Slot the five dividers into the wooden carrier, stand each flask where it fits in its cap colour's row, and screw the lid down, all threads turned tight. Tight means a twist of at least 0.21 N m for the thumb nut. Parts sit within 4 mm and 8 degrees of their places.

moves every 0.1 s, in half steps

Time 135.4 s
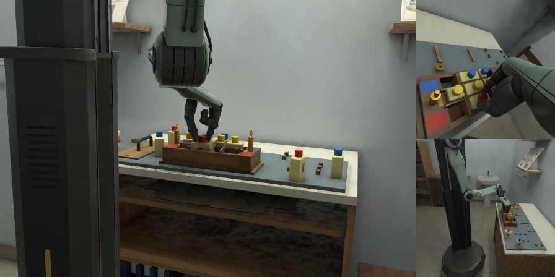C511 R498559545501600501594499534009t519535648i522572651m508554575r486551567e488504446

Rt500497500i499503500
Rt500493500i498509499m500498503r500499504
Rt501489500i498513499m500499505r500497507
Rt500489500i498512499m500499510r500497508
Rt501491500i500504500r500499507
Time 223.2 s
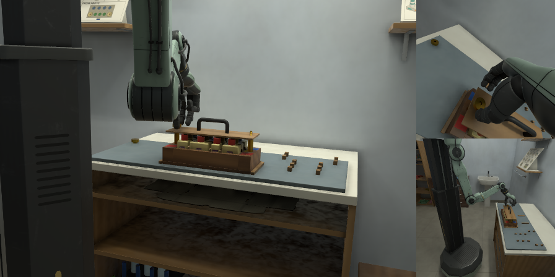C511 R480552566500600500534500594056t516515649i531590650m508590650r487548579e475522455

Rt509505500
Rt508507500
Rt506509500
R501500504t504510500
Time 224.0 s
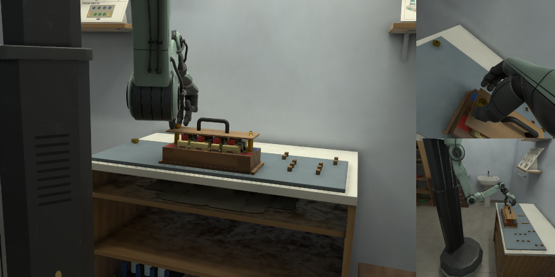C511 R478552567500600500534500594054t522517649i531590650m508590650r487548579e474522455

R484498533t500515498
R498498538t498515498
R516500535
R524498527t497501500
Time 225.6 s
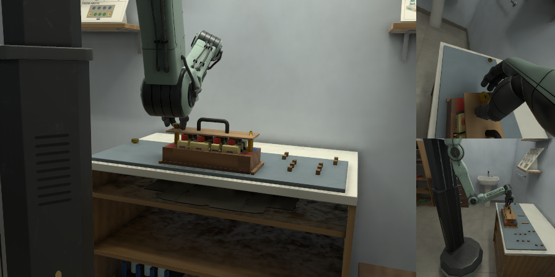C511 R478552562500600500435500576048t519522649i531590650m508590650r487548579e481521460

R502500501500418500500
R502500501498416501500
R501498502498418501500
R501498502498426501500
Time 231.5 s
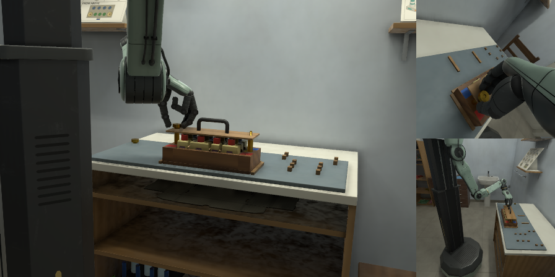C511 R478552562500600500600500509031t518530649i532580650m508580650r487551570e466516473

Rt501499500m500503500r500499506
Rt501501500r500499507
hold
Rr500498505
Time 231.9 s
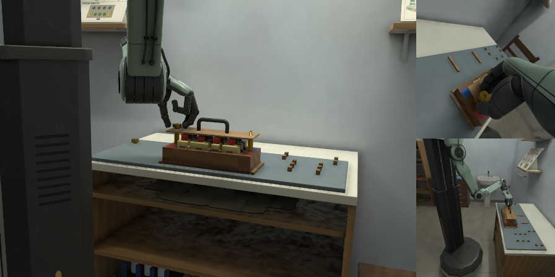C511 R478552562500600500600500509033t519530649i531582650m508582650r487549577e466516473

hold
R500500500500490500500
R500498500500460500500
R500498500500432500500
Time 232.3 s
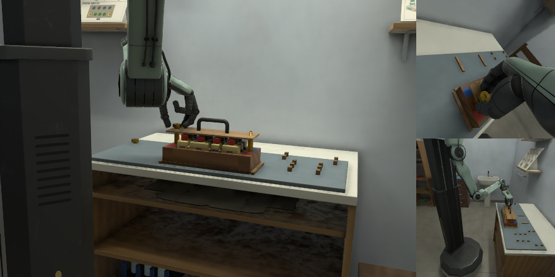C511 R478552562500600499596500529033t519530649i531582650m508582650r487548579e466517470

R501498498500422500500
R501498498502422501500
R499500498502426501500
R499500498502428499500
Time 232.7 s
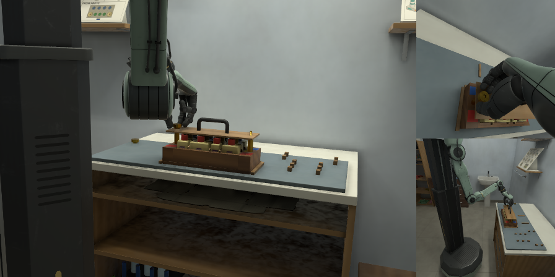C511 R478552562500600499563501577033t519530649i531582650m508582650r487548579e471522456

R500500500502430499500
R500500500502432501500
R502500499502434501500
R504500499500436500500
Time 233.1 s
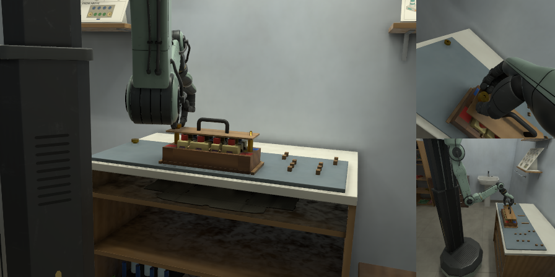C511 R478552562500600500516500599033t519530649i531582650m508582650r487548579e475523450

R502500499500436500500
R500500500501434502500
R502500499501434502500
R502498501501432502500
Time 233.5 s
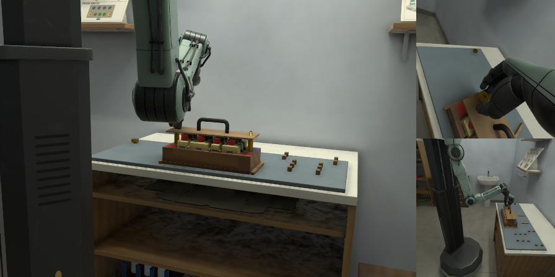C511 R478552562501600500466500594033t519530649i531582650m508582650r487548579e478523454

R501500502501430502500
R500500500500428500500
R502500499498424501500
R502500501498442501500
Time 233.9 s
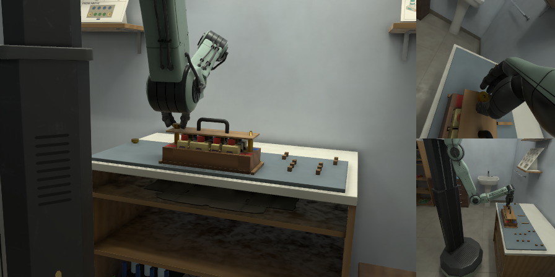C511 R478552562501600501422500562033t519530649i531582650m508582650r487548579e483519465

hold
R499498498499496502500
hold
R500500500500500500500t500501500i500498500
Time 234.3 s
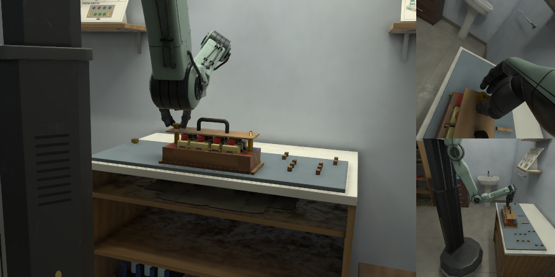C511 R478552562500600500418499558033t519530649i531582650m508582650r487548579e485518468

Rt500504500i500494500m500496500
R500504500t500505500i500493500m500495500
Rt500505500i500493499m500495500
Rt500499500i500493500m500495500
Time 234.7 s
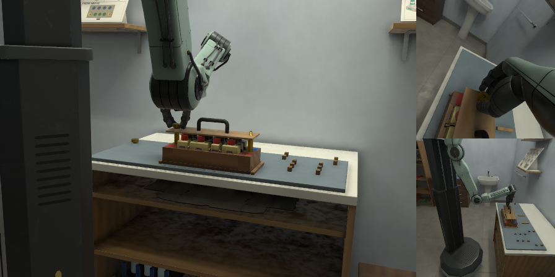C511 R478552562500600500418500558023t519533649i531575650m508577650r487548579e485518468

Rt500499500i500496500m500495500
Ri500499500m500495500
Rm500495500
Rt501510498i499493498m500497499r500500499
R502500499500508500500t502522494i498487496m500493496r500500497
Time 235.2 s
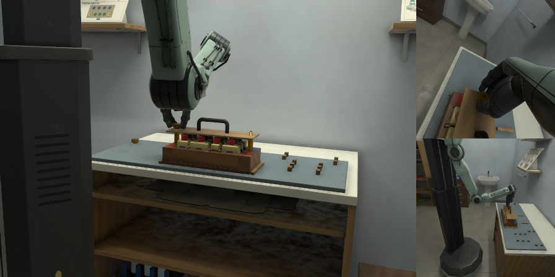C511 R478552562500600500418500558021t519532649i531573650m508573651r487548579e484518468

R502500499500520500500t503528491i497484495m499489494r500500496
R500500500500528500500t502524492i497486495m499490495
R500500500500530500500t503524492i497485495m499489495r500500496
R500500500500530500500t503525492
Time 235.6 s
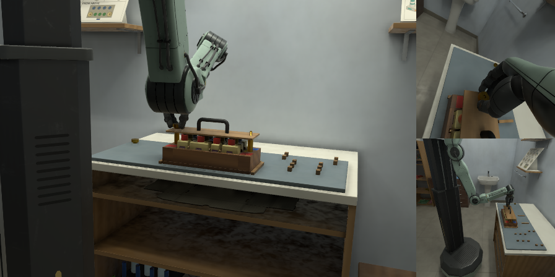C511 R478552562500600500431500572018t518535648i531572650m507573649r487548575e483520463

R500500500500530500500t504525492i498484495r500500497
R502500499500530500500r500501497
R502500499500528500500t505526492m500488495r500501497
R500500500499528498500
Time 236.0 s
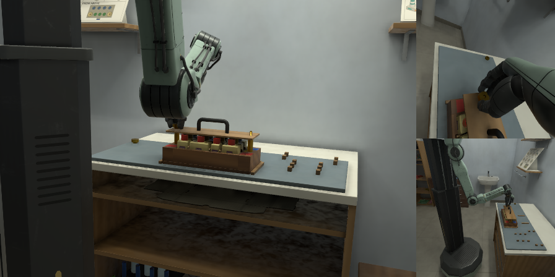C511 R478552562499600500449500586017t518535648i532570651m508573649r487549571e481521458

R500500500499530498500t506530490i496484494m500486494r500501497
R502500499502522499500t506532488i495483493m499485493
Rr500501498
Rt507533487i495482492r500502499
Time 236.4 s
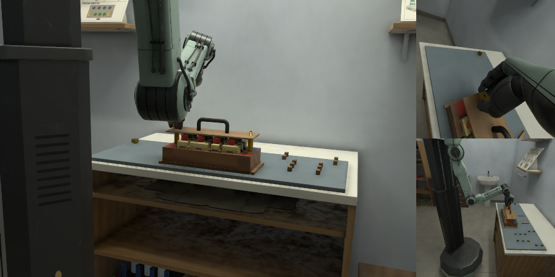C511 R478552562500600501463499593017t518535648i531571651m508573650r487550568e479522455

Ri496481492
hold
R500500500500508500500
R500500500500522500500
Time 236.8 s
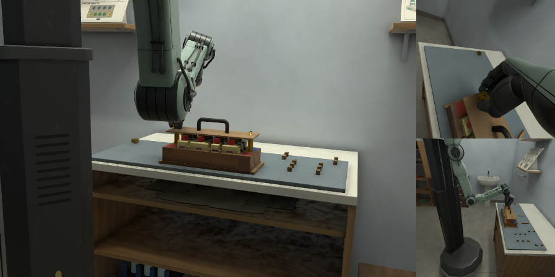C511 R478552562499600501465499594017t519536648i530572651m508572650r487552567e479522454

R500500500499530498500
R502500499499530498500
R502500499500530500500
R502500499500532500500
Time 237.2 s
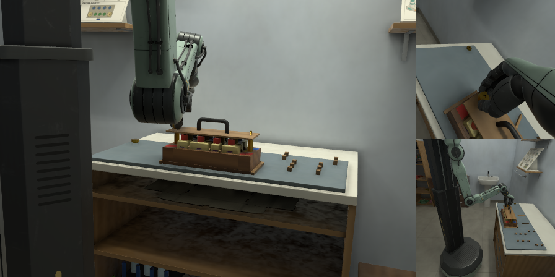C511 R478552562500600501488499599017t518536648i530571651m508573650r487552567e477523451

R502498499500524500500t507529490i497482493m500486493
Rt507531489i497481493m499485493
Rt507528491i497482494m499487494
Rt507531489i497481493m499485493
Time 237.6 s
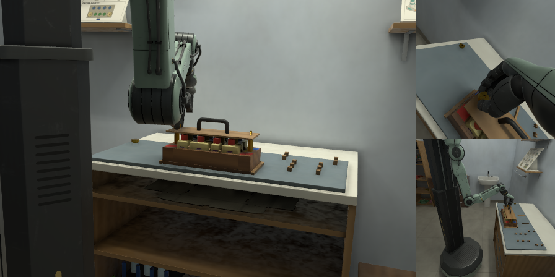C511 R478552562500600501499499600017t518536648i531571651m507572650r487552567e476523450

R500500500t507533488i496480492
R500500500498508501500
R500500500498522501500
R500500500499530498500i497480492
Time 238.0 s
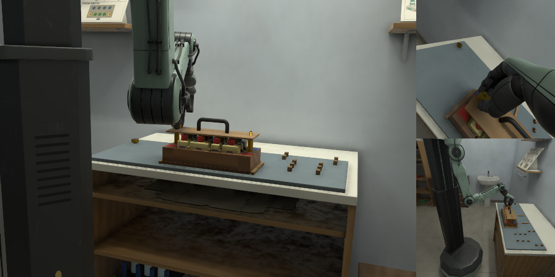C511 R478552562499600500506500600017t517535648i530571651m508573650r487552567e476523450

R499500498499532498500
R500500500500532500500
R500500500500532500500t511533488m499483492
R500498500500524500500
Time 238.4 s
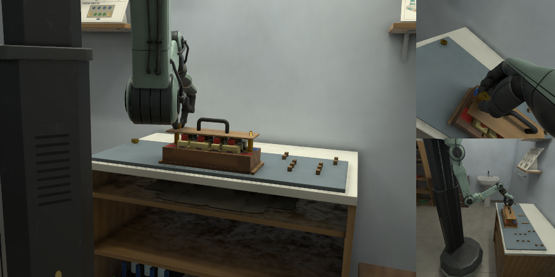C511 R478552562500600501530500595016t515536648i532569650m508573650r487552567e474523450

hold
hold
R499500498500502500500t513533487
R499500498500514500500
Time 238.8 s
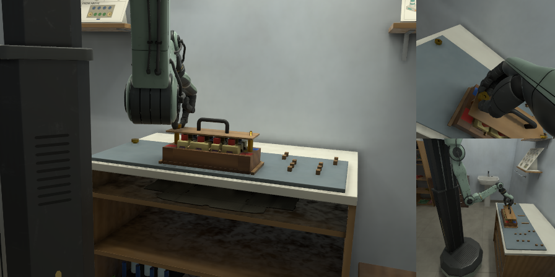C511 R478552562500600501535499594016t516536648i532569650m508573650r487552567e474523450

R499500498498526501500
R498500501498532501500
R499500498499532498500
R499500498499532498500t514533487
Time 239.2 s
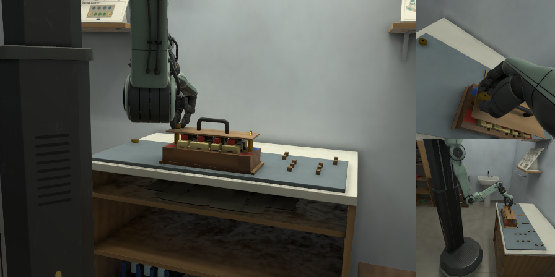C511 R478552562500600501554499584016t515536648i532569650m509574650r487552567e473523452

R500500500498532501500
R502498499498520501500t516533487m498481491
R501498498500508500500
hold
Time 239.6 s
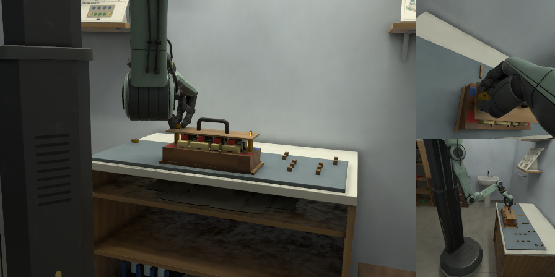C511 R478552562500600500565500576016t516536648i532569650m507573650r487552567e472522455

hold
R500500500498514501500t516533487i495481492m500483492
R500500500498526501500
R498500501500530500500
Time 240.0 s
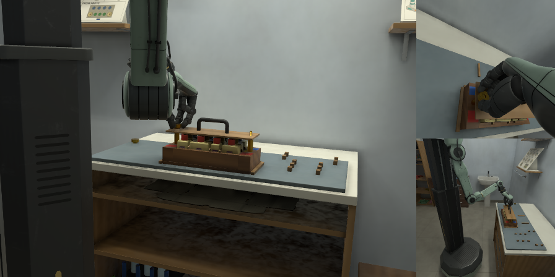C511 R478552562500600500572500569015t516536648i533569650m507573649r487552567e471522457

R498500501500530500500
hold
R501498498498506501500t505531488m499482491
R501498496t489520492i496490496m500486494
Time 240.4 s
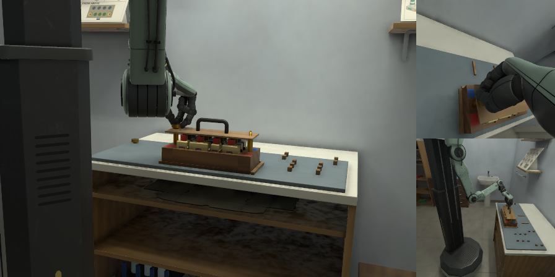C511 R478552563500600500581500559000t535556641i531563648m507568648r487552567e470521460

R497498495500500500500t489512496i497487495m500487495
R495498495
Rt489513495i497484494m499486494
Rt492513495m499486493
Rt491504499i497490496m500493496r500499503
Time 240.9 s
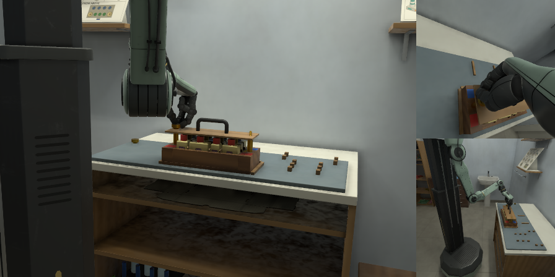C511 R478552563500600500581500558000t535557642i531566650m507567649r487552567e470521460

Rt490487504i500507500m501505499r500499506
Rt489475507i501514500m501514501r500496509
Rt489473507i501513500m501514501r500497508
Rt487473506i500510500m501511502r500499506
